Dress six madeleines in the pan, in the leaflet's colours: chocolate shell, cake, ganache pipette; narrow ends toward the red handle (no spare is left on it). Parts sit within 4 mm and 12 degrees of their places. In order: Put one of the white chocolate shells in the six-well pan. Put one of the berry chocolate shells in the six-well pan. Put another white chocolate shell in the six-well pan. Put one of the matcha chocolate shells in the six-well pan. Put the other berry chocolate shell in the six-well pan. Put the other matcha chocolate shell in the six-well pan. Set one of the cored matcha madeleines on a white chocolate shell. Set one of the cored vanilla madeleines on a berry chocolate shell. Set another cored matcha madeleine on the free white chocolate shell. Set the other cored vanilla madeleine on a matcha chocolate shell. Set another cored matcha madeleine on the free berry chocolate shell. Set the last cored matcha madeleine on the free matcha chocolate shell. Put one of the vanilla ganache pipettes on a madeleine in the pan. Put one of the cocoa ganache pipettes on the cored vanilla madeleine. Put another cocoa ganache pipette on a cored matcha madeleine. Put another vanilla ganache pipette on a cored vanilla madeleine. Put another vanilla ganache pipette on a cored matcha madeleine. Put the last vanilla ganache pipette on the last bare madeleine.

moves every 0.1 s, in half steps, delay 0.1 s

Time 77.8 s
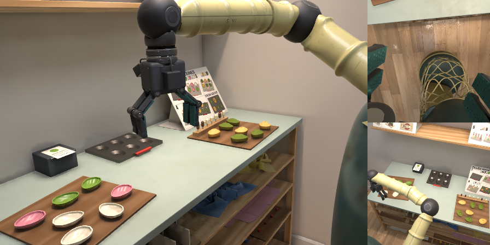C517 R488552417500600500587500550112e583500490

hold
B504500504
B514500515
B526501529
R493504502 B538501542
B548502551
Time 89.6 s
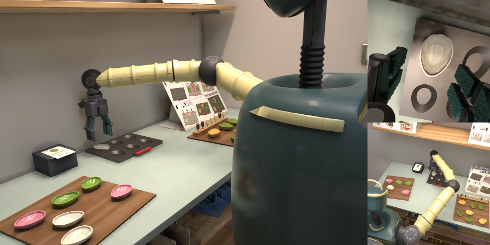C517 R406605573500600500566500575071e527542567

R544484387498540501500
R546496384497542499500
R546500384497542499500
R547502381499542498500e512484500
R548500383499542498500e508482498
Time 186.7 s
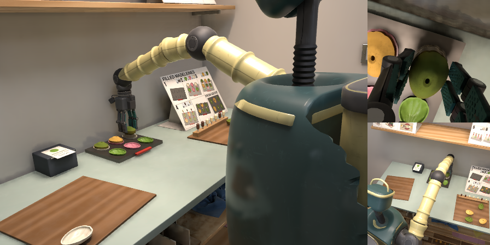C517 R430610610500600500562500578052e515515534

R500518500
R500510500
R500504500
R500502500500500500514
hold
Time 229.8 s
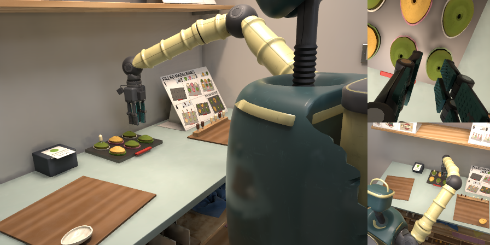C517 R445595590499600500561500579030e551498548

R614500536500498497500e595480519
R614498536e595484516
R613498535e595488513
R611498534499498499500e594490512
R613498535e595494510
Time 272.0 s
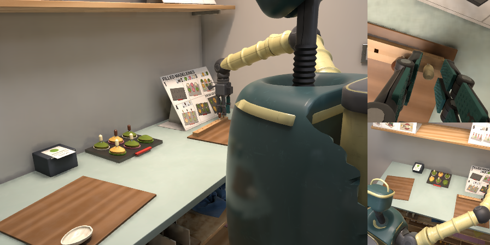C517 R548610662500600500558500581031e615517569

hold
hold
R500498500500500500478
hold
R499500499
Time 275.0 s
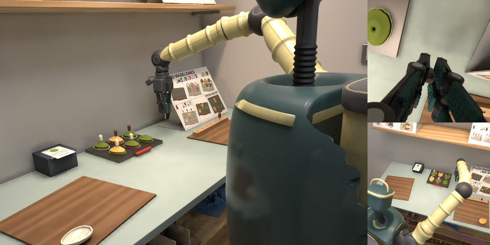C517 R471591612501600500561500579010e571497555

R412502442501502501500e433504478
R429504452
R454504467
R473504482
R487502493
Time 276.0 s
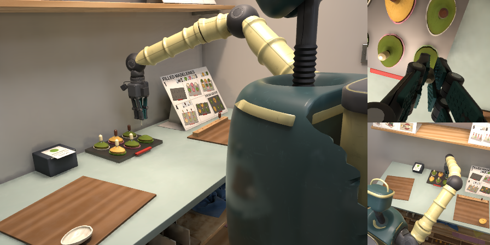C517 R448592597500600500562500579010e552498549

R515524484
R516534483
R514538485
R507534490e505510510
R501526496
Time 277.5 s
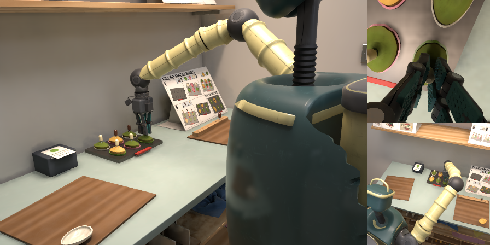C517 R452608593500600500562500579010e553501552

hold
hold
hold
R500488500
R501472499
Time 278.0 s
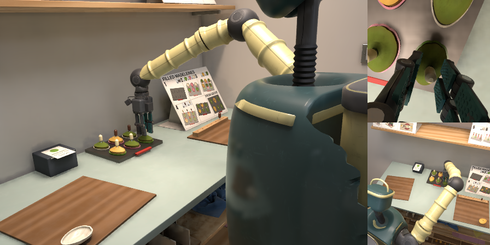C517 R452608593500600500562500579030e553501552

R503446497
R508426491500500500540e522470488
R526416478500500500540e542456485
R548422463499500499540
R566432450499500499540
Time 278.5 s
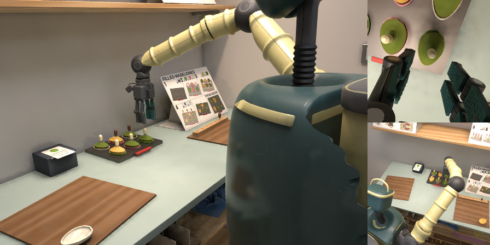C517 R456591590500600500562500579064e559493549

R576444443500500500528
R572458447e579452478
R561472456e563468485
R540486469
R522494482
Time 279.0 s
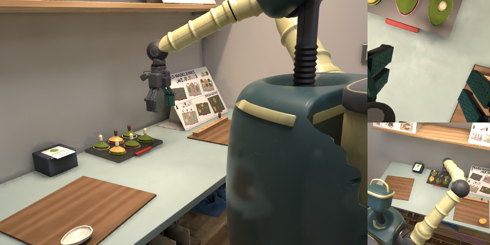C517 R474579577499600501562500579100e579479542

R505498494
R496500502
R494500503499500499500
R497500500
hold
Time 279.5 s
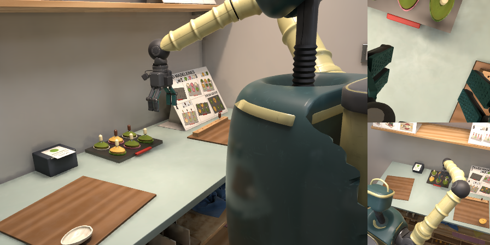C517 R475579576500600500562500579100e582477541

hold
hold
hold
hold
hold
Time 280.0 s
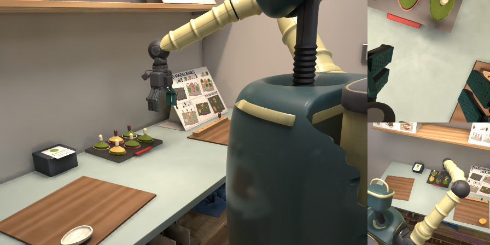C517 R475579576500600500562500579100e581477541

hold
hold
hold
hold
hold
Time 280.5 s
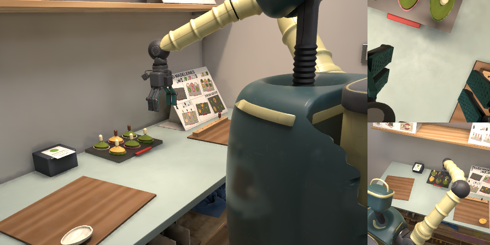C517 R475579576500600500562500579100e581477541

done
